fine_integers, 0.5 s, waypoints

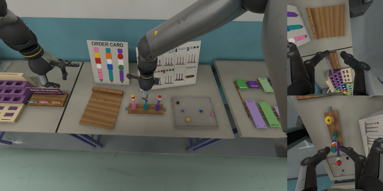R 482 5 197, -1 0 -100, 99 -14 -1, 24, tips 0 -21 144, 23 100 131, 0 20 146, -23 101 131. L 446 378 333, 0 -1 -100, -95 30 0, 27, tips 0 23 144, 23 -100 131, 0 -22 146, -23 -102 129. Base. Head 2 59. Camera 123 6 767, 52 2 -86, 4 -100 0
48154,451,19694,-23604,-20536,122,2372,0,-2150,14446,2303,10023,13132,0,1992,14638,-2303,10060,13100,44608,37794,33338,18593,-25278,126,2710,0,2310,14433,2303,-10017,13138,0,-2171,14630,-2303,-10240,12913,0,0,0,352,10233

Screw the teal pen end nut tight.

47961,244,19894,-23630,-20490,108,1616,0,-1750,14446,2303,10264,12900,0,1592,14638,-2303,10292,12870,44652,37683,33349,18594,-25287,109,2795,0,2322,14428,2303,-10260,12902,0,-2173,14633,-2303,-10192,12938,2,6,5,251,10184
